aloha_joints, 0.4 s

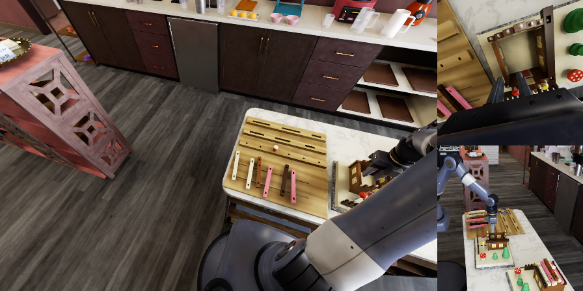R joints 31 46 78 0 56 -32, 492 -263 135, 0 0 -100, 0 -100 0, 29. Torso joints 537. Base. Camera 8 179 752, 53 21 -82, 37 -93 0
[0.547, 0.798, 1.353, 0.000, 0.986, -0.550, 0.26, 0.537, 0.000, 0.000, 0.000]

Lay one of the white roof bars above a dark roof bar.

[0.380, 0.687, 1.615, 0.003, 0.839, -0.419, 0.26, 0.537, 0.000, 0.000, 0.000]
